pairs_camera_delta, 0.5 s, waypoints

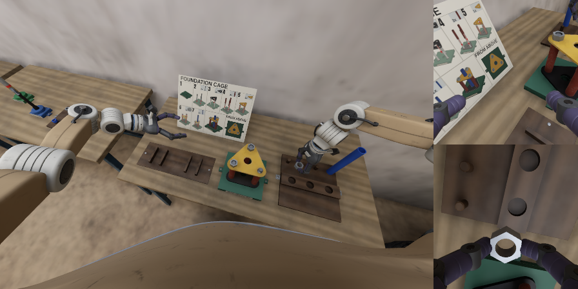R 356 89 694, 0 53 85, -9 84 -53, 23, tips 0 -20 144, 0 20 144. L -153 -76 668, 81 0 59, 37 78 -50, 83, tips 0 50 146, 0 -50 146. Base. Head -5 57. Camera 774, 0 -54 -84

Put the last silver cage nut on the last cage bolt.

R: position x=-50 y=-13 z=-39 rotation rx=-0.2 ry=-24.6 rz=-38.3 grip=-15 thumb thumb_x=+0 thumb_y=+26 thumb_z=-12 index index_x=+0 index_y=-36 index_z=-19 | L: position x=+0 y=+0 z=+0 rotation rx=+0.0 ry=+0.0 rz=+0.0 grip=-1 thumb thumb_x=+0 thumb_y=+0 thumb_z=+0 index index_x=+0 index_y=+0 index_z=+0 | base forward=+0 left=+0 turn_left=+0.0 | head pan=+0.0 tilt=-0.1
